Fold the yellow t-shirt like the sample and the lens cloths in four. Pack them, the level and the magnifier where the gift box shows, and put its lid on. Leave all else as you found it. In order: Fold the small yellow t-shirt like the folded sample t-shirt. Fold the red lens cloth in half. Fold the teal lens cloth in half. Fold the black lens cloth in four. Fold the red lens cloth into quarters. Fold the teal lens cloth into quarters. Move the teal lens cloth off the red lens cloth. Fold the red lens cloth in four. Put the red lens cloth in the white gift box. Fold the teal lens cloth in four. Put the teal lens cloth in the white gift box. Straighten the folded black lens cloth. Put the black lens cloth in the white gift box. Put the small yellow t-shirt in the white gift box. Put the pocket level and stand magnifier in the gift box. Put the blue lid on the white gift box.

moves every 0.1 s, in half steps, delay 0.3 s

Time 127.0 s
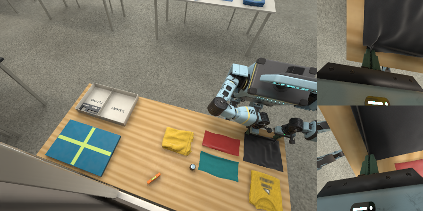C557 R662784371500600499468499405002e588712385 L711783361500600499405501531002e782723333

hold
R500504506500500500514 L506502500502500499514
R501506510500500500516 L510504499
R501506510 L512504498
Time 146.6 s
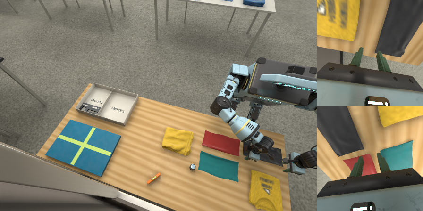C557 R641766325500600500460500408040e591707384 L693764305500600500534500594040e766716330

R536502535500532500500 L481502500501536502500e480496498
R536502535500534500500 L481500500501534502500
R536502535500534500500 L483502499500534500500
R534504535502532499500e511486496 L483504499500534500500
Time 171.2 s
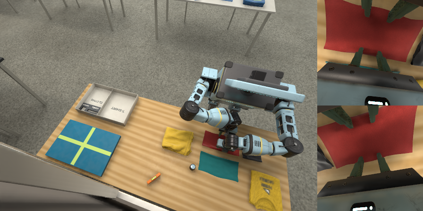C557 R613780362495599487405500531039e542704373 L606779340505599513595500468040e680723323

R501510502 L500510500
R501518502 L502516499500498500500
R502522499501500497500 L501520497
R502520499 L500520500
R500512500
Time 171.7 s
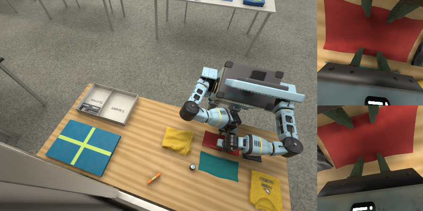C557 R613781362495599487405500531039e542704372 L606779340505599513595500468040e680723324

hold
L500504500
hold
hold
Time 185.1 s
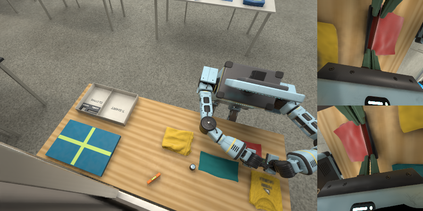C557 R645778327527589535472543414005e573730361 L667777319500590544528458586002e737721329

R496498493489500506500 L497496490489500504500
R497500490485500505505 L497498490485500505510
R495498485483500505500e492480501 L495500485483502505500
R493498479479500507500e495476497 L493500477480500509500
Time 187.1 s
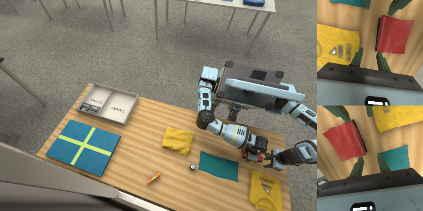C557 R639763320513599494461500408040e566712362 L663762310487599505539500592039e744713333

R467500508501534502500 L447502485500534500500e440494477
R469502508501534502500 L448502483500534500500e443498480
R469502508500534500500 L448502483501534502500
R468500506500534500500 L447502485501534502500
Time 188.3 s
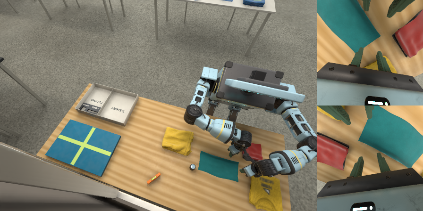C557 R618765325505599487408500462040e547708369 L628764301495599514593499538039e704715321

R470514493500534500500 L442512495501534502500
R471516495500534500500 L442516495501534502500
R471516495500534500500 L442516495498534501500
R471516495500534500500 L440516496498534501500
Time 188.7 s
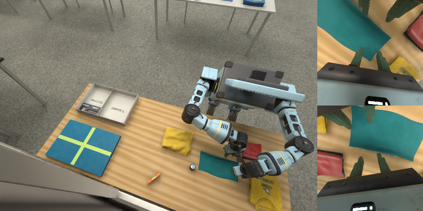C557 R610769323501599486400500491040e543709370 L613768300499599515600500509039e685718323

R471514495500534500500 L442516495500534500500
R472514496500532500500e489498506 L444514495500532500500
R476512497500526500500 L455512496498526501500
R484508497500518500500 L468508498498520501500
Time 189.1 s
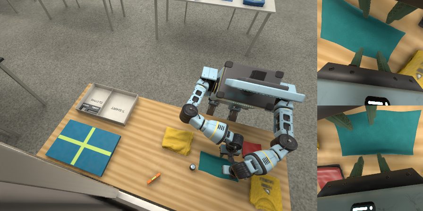C557 R605772322498599486401500514040e541710371 L602771299502599514599500487039e672719326

R493504498501510502500 L482504497
hold
R500500500500500500500
hold
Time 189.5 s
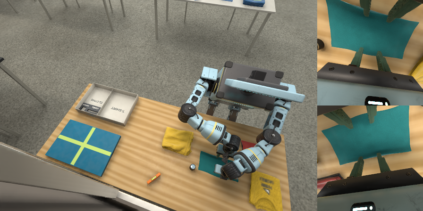C557 R600774321496599487405500531040e539710372 L593773299505599513595500469039e655721335

hold
R500506500 L500506500
R499514498 L500512500
R499524498 L501520502
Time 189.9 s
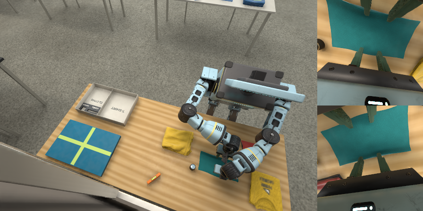C557 R600774322495599487405500531040e539710372 L593773299505599513595500469039e653721336

R499528498 L501524502
R499530496 L500528500
R499530496499500498500 L500526500
R499524498 L501522502
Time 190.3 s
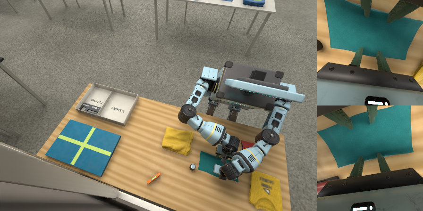C557 R600778321495599487405500531040e539712372 L593776299504599513595500469039e654723336

R498518501 L501514502
R500510500 L500508500
R500506500
hold
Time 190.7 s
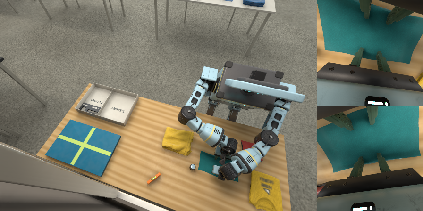C557 R600783321496599487405501531039e539716372 L593782299504599513595500469039e654726335

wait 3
R500504500500500500490 L500502500500502500492
R500504500500500500490
R500504500500500500490
hold
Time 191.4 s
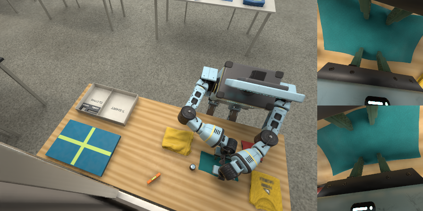C557 R600784321496599487405500531040e539716372 L593782299504599513595500469039e654726336

hold
R500504500499500498503
R500504500499500498495 L500504500500500500493
R500504500
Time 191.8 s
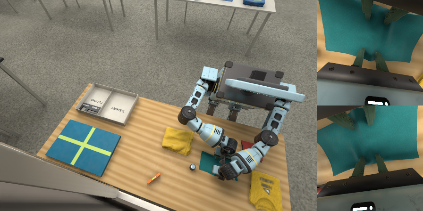C557 R600784321496599487405500531030e539716372 L593782299504599513595500468031e654726335

hold
hold
R500504500500500500492 L501502497500500500494
hold
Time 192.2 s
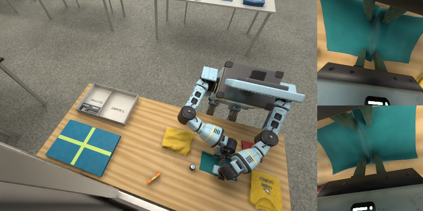C557 R600784321496599487405501531025e539717372 L593782299504599513595500468024e654726335

hold
L500502500
R502504499500500500493 L500502500500500500493
hold
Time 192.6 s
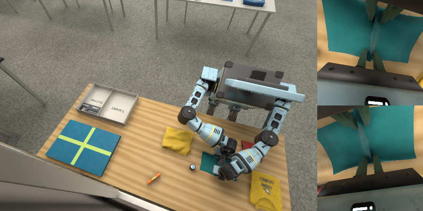C557 R600784321496599486405500531018e539717372 L593782299504599513595500468019e654726335

hold
R500504500502500499496 L500502500500500500495
hold
R500504500500500500500 L499502498500500500503
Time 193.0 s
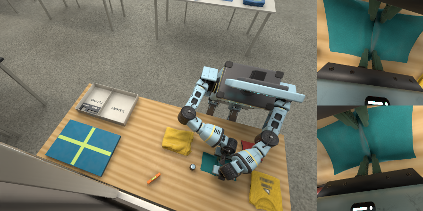C557 R600784321496599486405500531011e539716372 L593782299504599513595500468012e655726335

hold
L498502501500500500495
hold
hold
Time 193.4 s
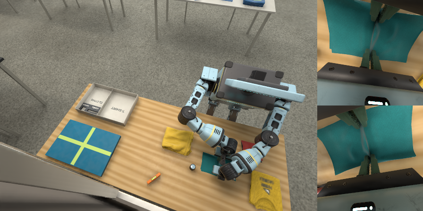C557 R600784321496599487405500531006e539717371 L593782299504599513595500468007e655726335

hold
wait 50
R501488502 L500490500e499486498
R501472502 L500474500
R501452504500500500495e499466504 L503454501
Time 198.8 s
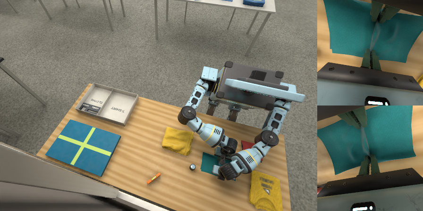C557 R600784321496599487405500531006e539717372 L593782299504599513595500468004e655726335

R502440508 L503444503500498500500
R505434509500496500500 L510436505500496500500
R508436512500492500500 L513436506500492500500
R511436513500490500500 L517436507500490500500
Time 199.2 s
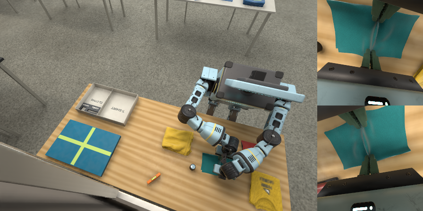C557 R600777321496599486405500531002e539713372 L593775300504599513595500468004e655722334

R511436513502488499500 L519436508500488500500
R514442517502486499500e501486504 L526442510500486500500e539464485
R519452519500484500500e504474505 L531450513500484500500
R526466521500478500500e509470503 L544464520500478500500
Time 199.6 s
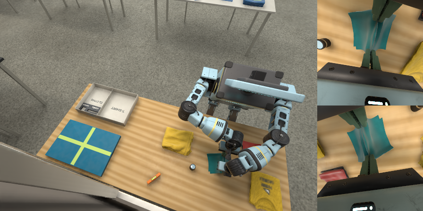C557 R602760324497599486403500525002e539704374 L596759302503599513597500475004e663714331

R533476525502472499500e511478501 L554474525500472500500
R534484527502470499500e511492496 L559484527502470499500
R534482527500470500500 L559482527502468499500
R534484527500470500500 L557482528502468499500
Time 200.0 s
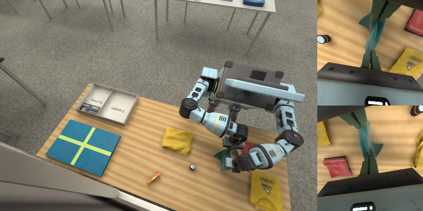C557 R606753328499599486401500511002e540700375 L604752306501599513599500488004e672708328

R533482525500470500500 L557482528500470500500
R534482527500470500500 L557484528500470500500
R534482527500470500500 L560482529502470499500
R534484527500472500500 L559482527502470499500
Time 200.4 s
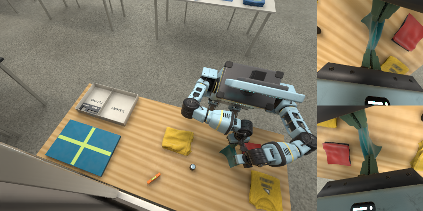C557 R614749334502599486401500488002e542698374 L616748312498599514599501511004e690706323

R534484527500470500500 L559484527499468498500
R535488525500470500500 L558488530499468498500e566486510
R536494522500470500500 L558494532500468500500e565488513
R536498520502468499500 L557498534500468500500e566494515
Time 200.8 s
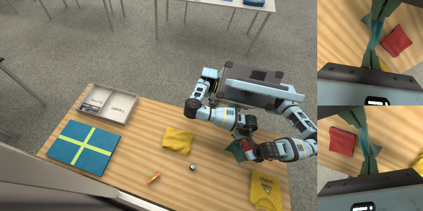C557 R621745339505599486406500467002e545697373 L629744318495599513594501533004e705705323

R538500519502468499500 L557500534502468499500e564496517
R538500519500468500500 L557500534502468499500
R537500518500468500500 L558500536500466500500
R537500518500468500500e527498492 L556498537499466498500
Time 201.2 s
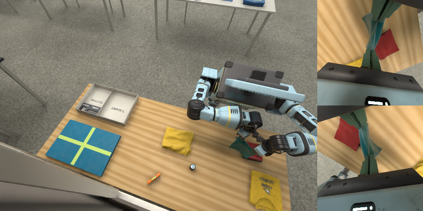C557 R629744344508599488416500445002e550697371 L641743326492599511584501554004e720703326

R540500519500468500500 L556500537501468497500
R538500520500468500500 L555500535502468499500
R537500518499468498500 L555500535500468500500
R537500518500468500500 L556500537500468500500
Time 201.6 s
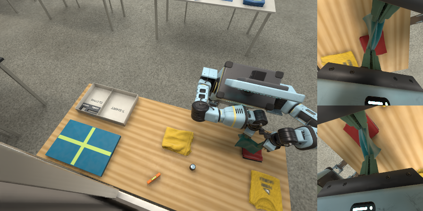C557 R639744348511599491435500424002e557697368 L655743334489599509566500575004e737703332

R538500519500470500500 L555500535502468499500e561502541
R538506520502472499500 L555506535503470497500
R536516516504474499500 L552514532505474496500
R525528505508482498500 L538528515509482495500
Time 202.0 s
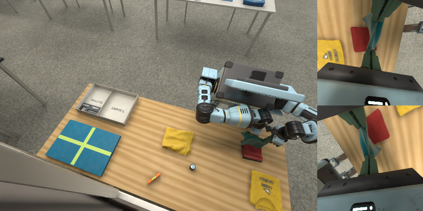C557 R646744352513599494452500412002e562699366 L666743341487599507548501588004e747704337

R512538490511490496500 L522538497513490494500
R496546474515494495500 L505544477515496493500
R485548461516498497500 L494546462515498493500
R482546455516500497500e488540495 L487546454515500493500
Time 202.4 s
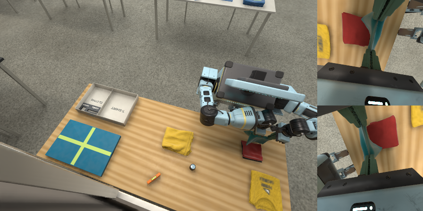C557 R654749353516599501468506405002e569705363 L675749346488599511532494594004e758708345

R481544454516502497500e492536496 L487546452515500493500e470510472
R479544454516502497500e493536498 L489544453515500493500
R479544454515500495500 L487542452515502493500
R480546452517500495500 L487546452517502493500
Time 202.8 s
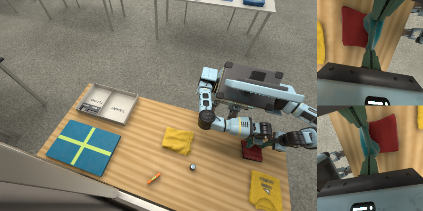C557 R652758346519597512470517406002e568712362 L673757339491597521531483593004e755712341

R480542452518500496500 L489544451517500493500
R481542454518500496500 L489542451517500493500
R480542456516502497500 L487540454515502493500
R482534462514502498500 L490534463513502494500
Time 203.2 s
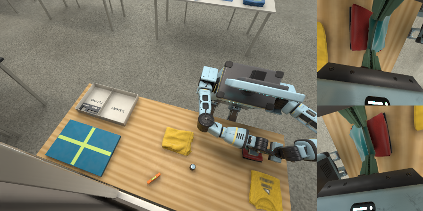C557 R649767336524594524471530409002e568721361 L670766329495594533530470590004e747714335

R485524473510500499500 L493526473509500495500
R491514486 L499514484
hold
hold
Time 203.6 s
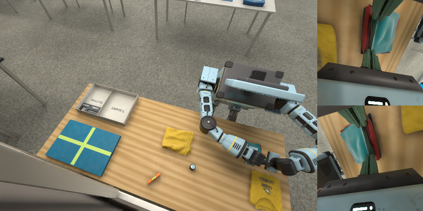C557 R646775327527590534472541413002e573728360 L667774320499590543529459586004e738719329

L501502497
hold
R493500498501502502516 L501502497500502500515
R491502497499502503500 L503502495
R489502493497502503522 L500502494496502499522
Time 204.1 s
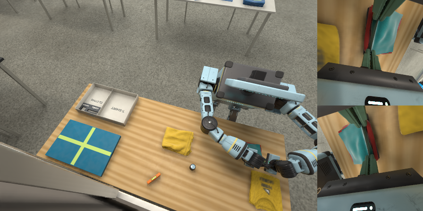C557 R646776326527590535472542414002e575729360 L666775319499590544528458586004e736720329

R491502492491502505500 L498502492490502501500
R494500489485500507500 L496500489485502505500
R495500483482500508500 L495500483481500506500
R493498479479500507503 L493500479479500507503
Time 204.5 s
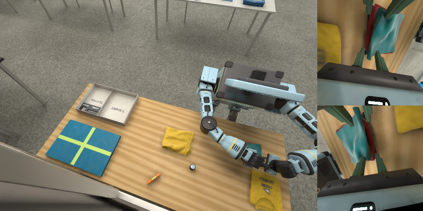C557 R644776325525591532470539413030e573728360 L667775318499591541529461587030e736719329

R492496475479500507500e488476502 L490498476479500507500e507488508
R490490476479500507503 L490490476479500507503
R491470480477500507500 L495470478477500507500
R494454487477502507510 L500454485477500507510
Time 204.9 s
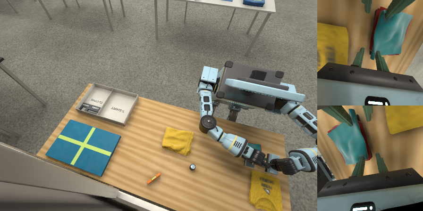C557 R643776321521596520469525408033e572726361 L665775314495596528531474592033e738719330

R502450506479500507500 L501452504479500507500
R509460522481500506509 L503460522481500506509
R515480533489500504500 L507480536487500504500
R516500537e496488501 L510500539
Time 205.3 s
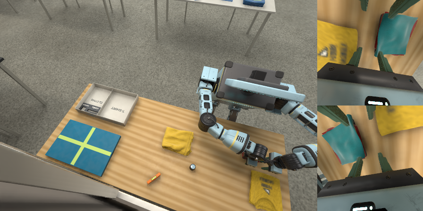C557 R641769318515599503468508406046e570719361 L665768310490599512532492594046e741715332

R509506522 L507506523e511496509
R502502508501500502500 L502502508
hold
R500500500500500500500
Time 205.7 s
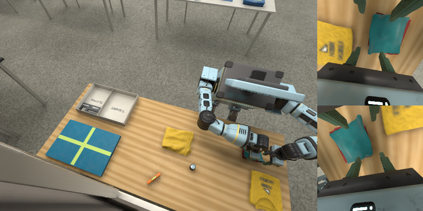C557 R644765325513599496468500405055e567714362 L666765318488599504532500595055e748713336

hold
hold
R508518512 L504516513
R514534525 L510532526501500502500
R519540532499498498500 L514540531
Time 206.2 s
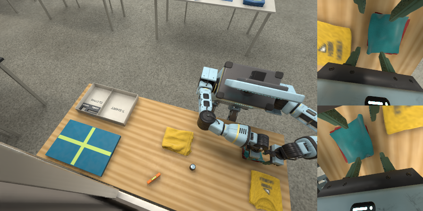C557 R644765325513599496468500405055e568713362 L666765318488599504532500595055e748713336

R517536528 L512536530
R509524516 L508520518
L502508506
hold
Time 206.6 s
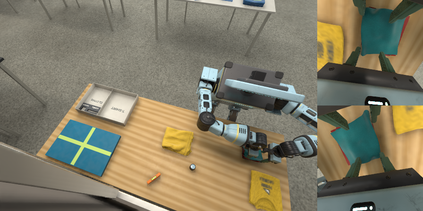C557 R647773331513599495469500405055e568718361 L669772324487599505532500595055e752716338

L500500500
hold
hold
hold
hold
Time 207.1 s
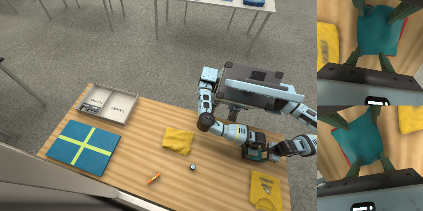C557 R648774331514599496469500405055e568718361 L669773325487599505532500595055e752717338

L502500499
hold
R501500502
hold
R500504500 L500504500
R500512500 L498510501
R500520500 L498520501
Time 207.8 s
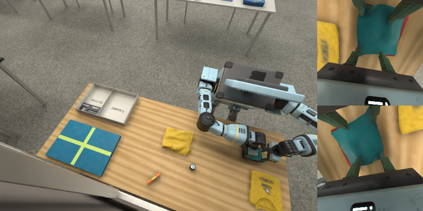C557 R648774332514599496469500405055e568718361 L669773325487599505532500595055e752717338

R501528502 L501528502500498500500
R501530502 L501528502
R501524502e502508499 L500522500
R501516502e502502499 L500514500
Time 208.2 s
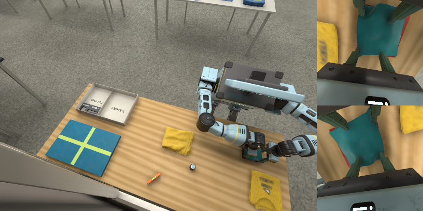C557 R648777332513599496469500405055e568720361 L669775325487599505532500595055e752718338

Re502502499
hold
R500504500 L500502500
hold
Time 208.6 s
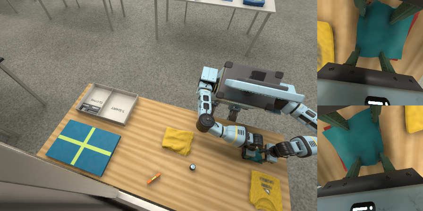C557 R648782332514599495469500405055e568722361 L669780325487599504531500595055e752720338

hold
L500504500
R500506500501500502490 L500504500500500500490
R500506500501500502490 L500504500500500500490
R500504500500500500490
L502502499502500499503
